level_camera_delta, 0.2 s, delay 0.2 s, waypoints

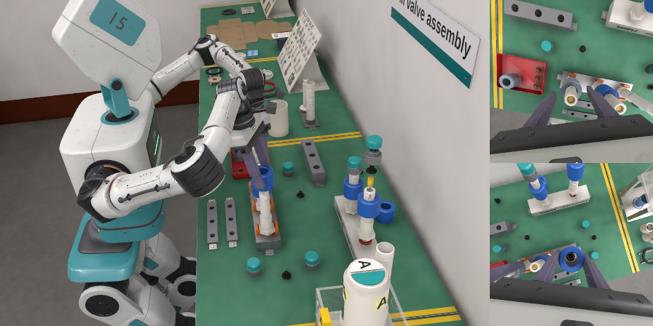R -13 752 1003, 24 97 -9, -35 0 -94, 55. L -30 819 1214, 0 100 0, 41 0 -91, 77. Base. Camera 994, -5 57 82, 100 8 0

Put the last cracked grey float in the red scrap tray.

R500514500500500500495 L500516500500500500500 B500500500
